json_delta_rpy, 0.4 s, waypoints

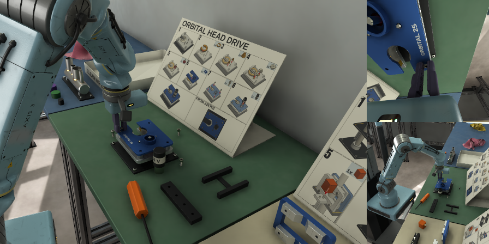R 382 279 67, 1 0 -100, -98 -20 -1, 8. Base. Camera 221 -458 542, 37 77 -52, 92 -40 5

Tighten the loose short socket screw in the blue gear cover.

{"arm": {"position": {"x": 0.5, "y": 2.9, "z": -0.1}, "rotation": {"roll": 0.2, "pitch": 0.1, "yaw": -49.8}, "grip": 0.01}, "base": {"forward": -0.1, "left": 0.5, "turn_left": 0.0}}
